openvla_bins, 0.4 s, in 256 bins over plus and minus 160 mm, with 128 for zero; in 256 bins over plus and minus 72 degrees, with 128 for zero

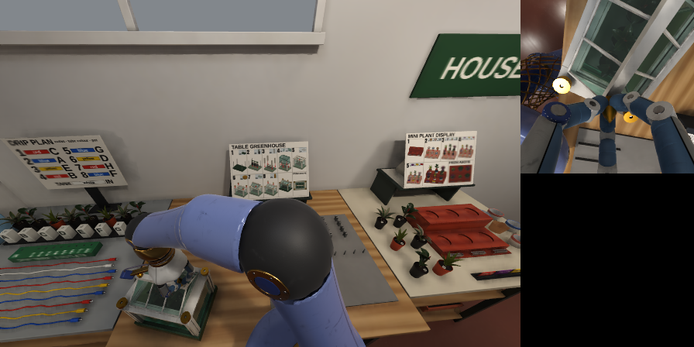R -241 323 516, -1 81 59, 19 -58 79, 5, tips 0 -7 145, 10 6 145, -10 6 145. Base. Camera 805, 0 -81 -58

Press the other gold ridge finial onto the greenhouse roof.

128 120 122 128 128 128 0 128 122 133 135 131 135 120 132 135 128 128 128
